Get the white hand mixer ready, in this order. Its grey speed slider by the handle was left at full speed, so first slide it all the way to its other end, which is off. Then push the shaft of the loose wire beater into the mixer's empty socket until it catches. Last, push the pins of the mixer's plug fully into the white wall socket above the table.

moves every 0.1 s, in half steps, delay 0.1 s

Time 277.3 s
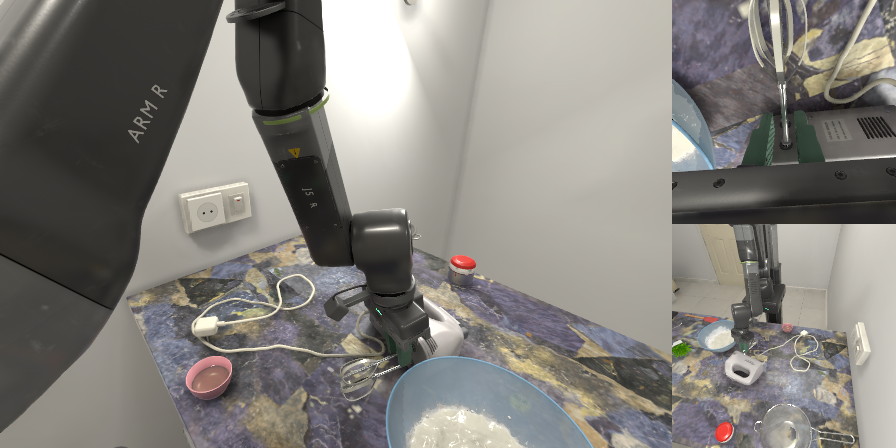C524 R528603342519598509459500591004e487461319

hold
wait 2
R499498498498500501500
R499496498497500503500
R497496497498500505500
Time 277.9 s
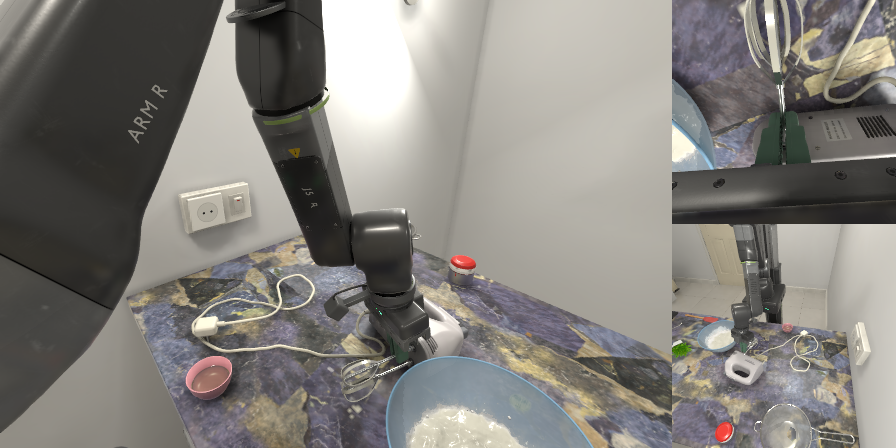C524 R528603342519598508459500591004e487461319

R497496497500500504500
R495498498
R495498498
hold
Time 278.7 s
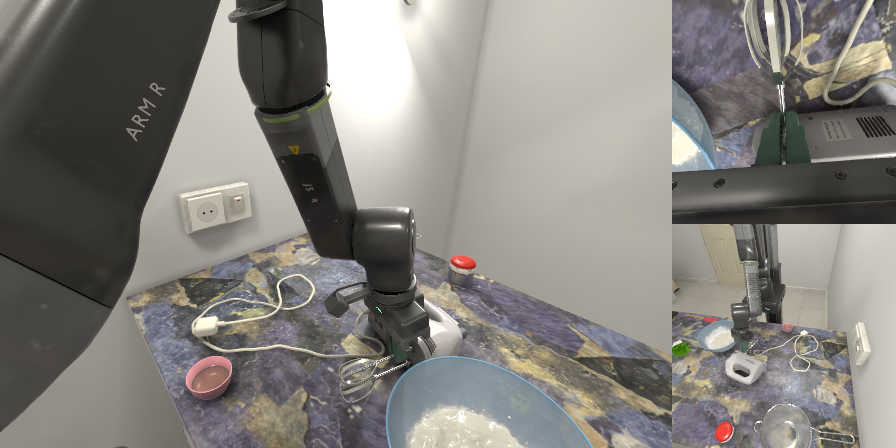C524 R528603342516598507459500591004e486461319

hold
R499498498502500499515
hold
hold
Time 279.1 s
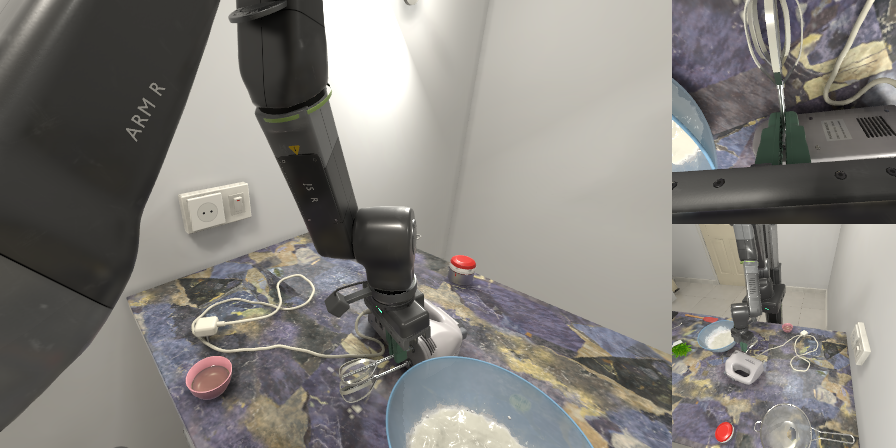C524 R528603342516598507459500591005e486461319

hold
R497494499
R497470499
R491444500500500500509
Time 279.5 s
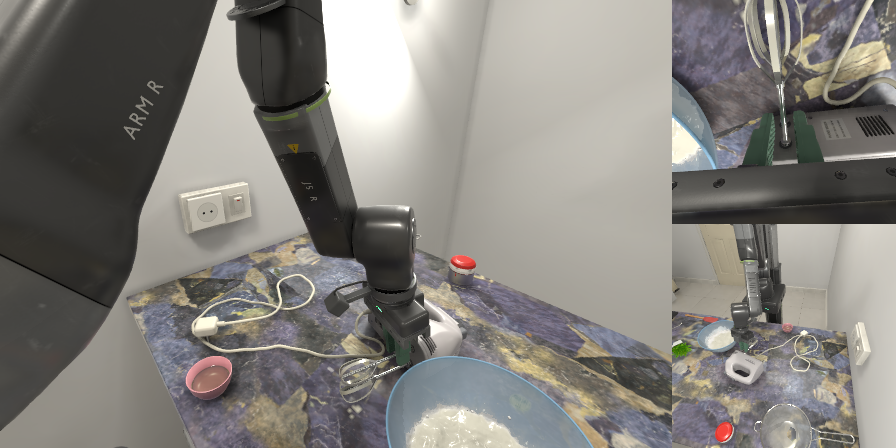C524 R527599342516598507459500591027e485459317

R457438506497504497500
R417448514493508494511
R389462520492510492500
R381474521493510490510
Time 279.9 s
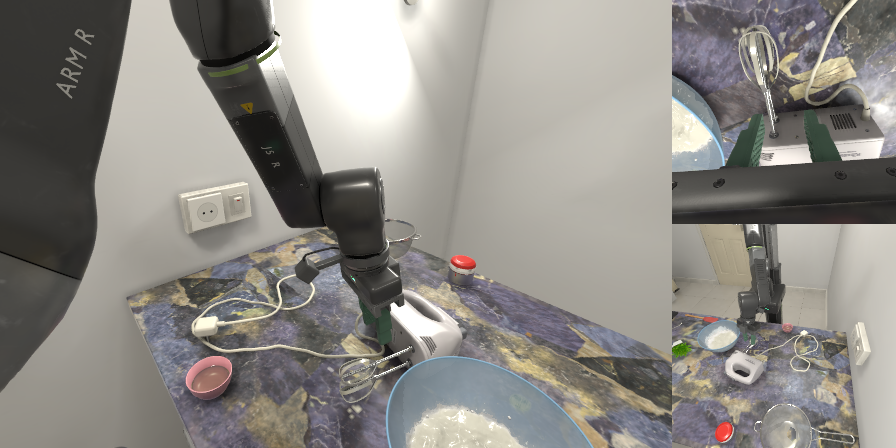C524 R512589345520598503464505593039e470451313

R376482521493510490500
R376484521495510489507
R377488523499510487500
R377494523501510487504
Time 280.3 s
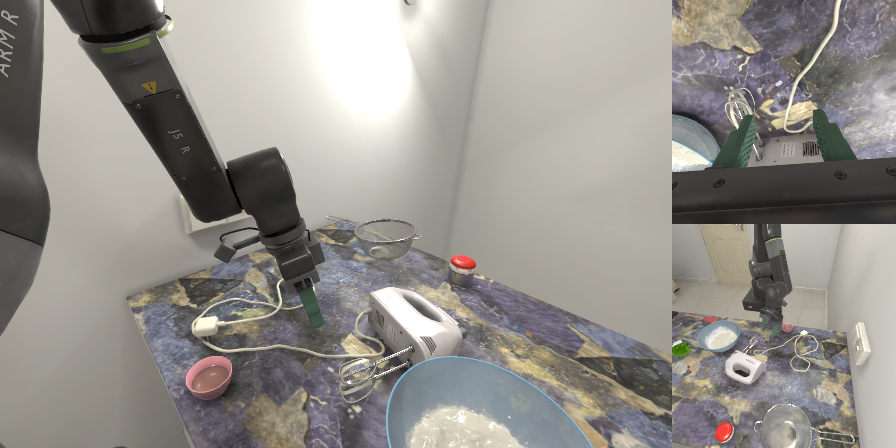C524 R485586350530595498472511595056e451448314

R375500524504510485500
R376504526508510483500
R379508527512508482500
R379512527515508480500
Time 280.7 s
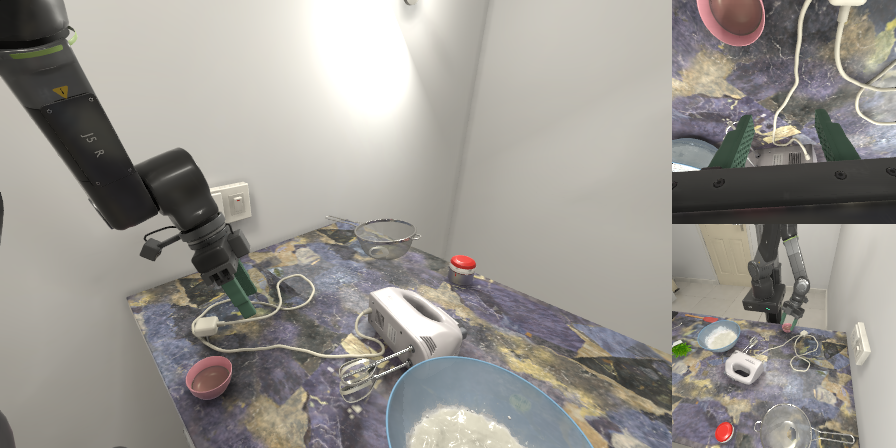C524 R459586356542591500480509598060e431451316

R379514527517506479500
R385516526517506479500
R407528523514506483500
R436538519511504486500
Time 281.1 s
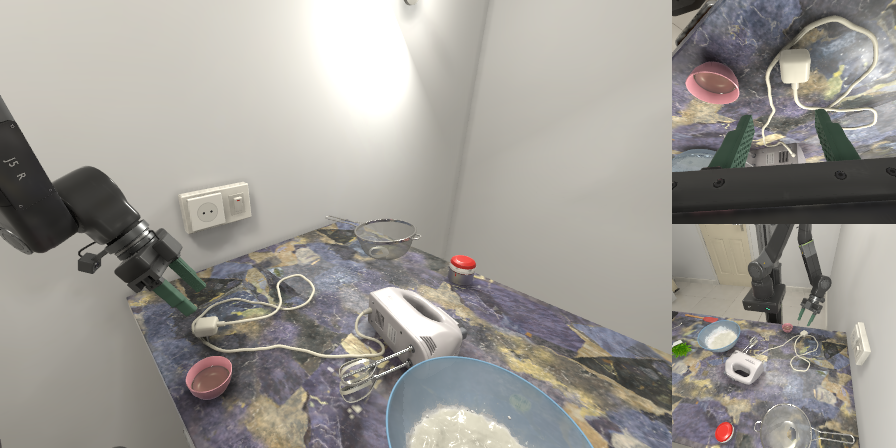C524 R433591362557582509486499599060e410459319

R477540512506502493500
R505534507
R513520501
hold
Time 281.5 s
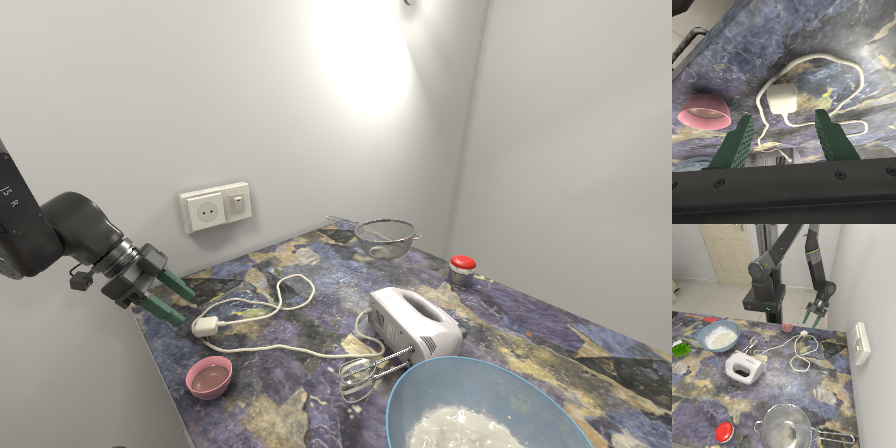C524 R433597363559580510486498599060e405465324

hold
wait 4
R503500501
hold
hold
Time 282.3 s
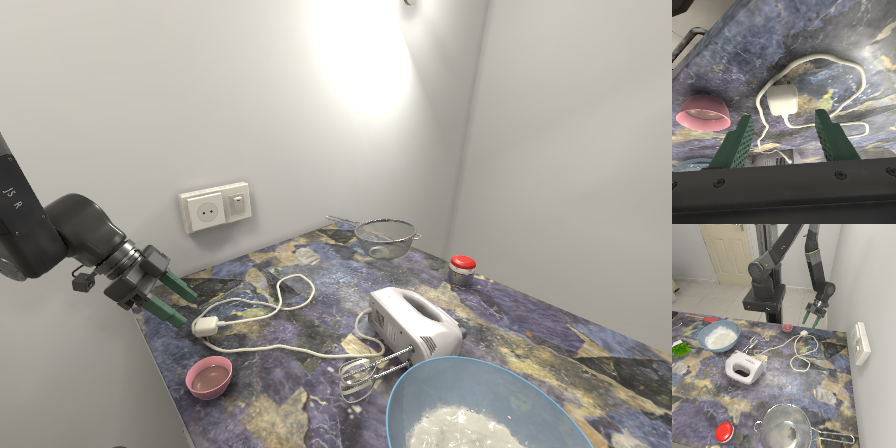C524 R433597363559580510486498599060e406465325

hold
R513516499498500496494
R524534500497500493493
R529542502
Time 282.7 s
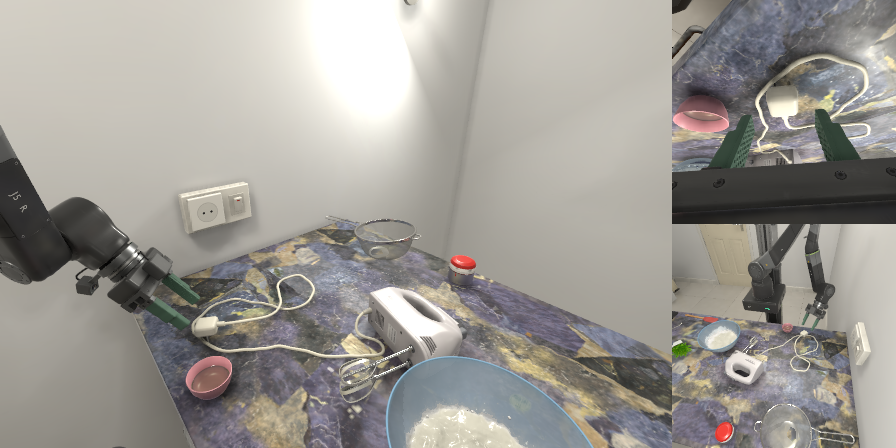C524 R436602364561579509486500599060e405469328

R529538502499500498500
R526530500
R520522500
hold
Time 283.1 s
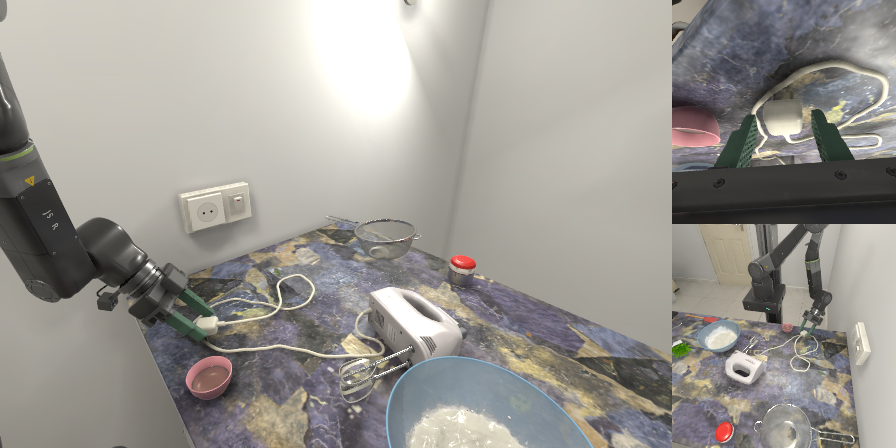C524 R441608364562578508486500599053e407475334

R504502498
hold
R502500499500500500460
R500500500500500500460
R500498500500500500460
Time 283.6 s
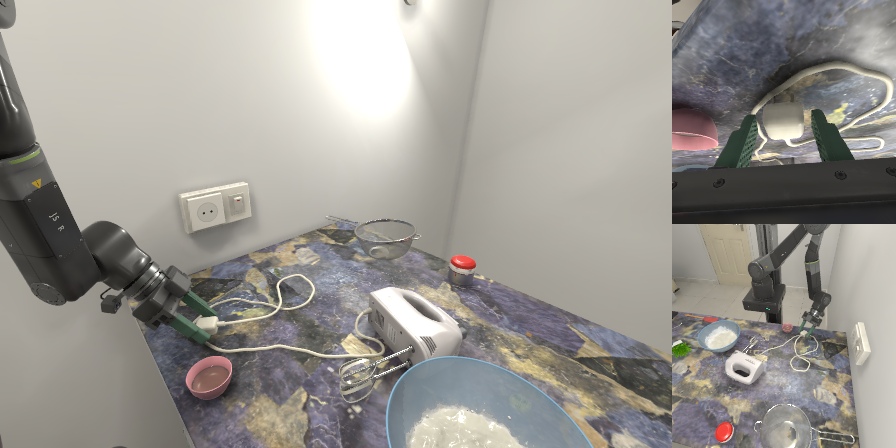C524 R441608364562578508486500599053e407475335

hold
R501498497500500500464
hold
hold
hold
